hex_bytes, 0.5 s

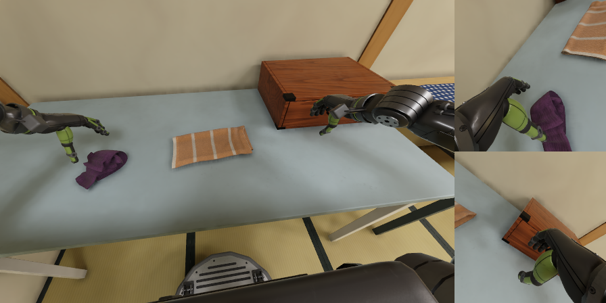R 303 341 425, -4 96 27, -12 -27 95, 61, tips 15 9 124, 21 85 125, 4 84 125, -12 84 121, -28 87 109. L -424 365 344, 0 100 0, -25 0 -97, 96, tips 15 12 123, 21 -106 124, 4 -107 125, -13 -107 122, -28 -105 102. Base. Head -8 49. Camera 466, 0 76 66, 100 0 0

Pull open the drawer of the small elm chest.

2A29378C47488017F95D28008008008008008008008008008008008008008008007F580C7FC80B80281B000800800800800800800800800800800800800800800800800800800800800
